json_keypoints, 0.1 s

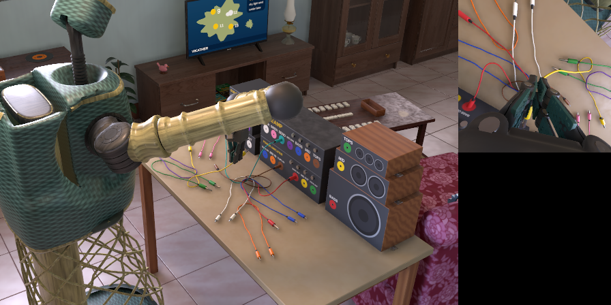R 600 -94 157, -1 0 -100, -32 95 1, 5. Base. Camera -526 -1670 1350, 49 70 -52, 83 -56 1
{"arm": {"points": [601.0, -94.7, 276.9, 603.9, -106.2, 156.9, 596.0, -82.7, 157.0]}, "base": [0.0, 0.0, 0.000]}

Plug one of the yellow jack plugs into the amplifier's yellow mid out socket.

{"arm": {"points": [626.9, -151.5, 260.7, 628.1, -162.3, 140.7, 624.0, -142.7, 140.6]}}
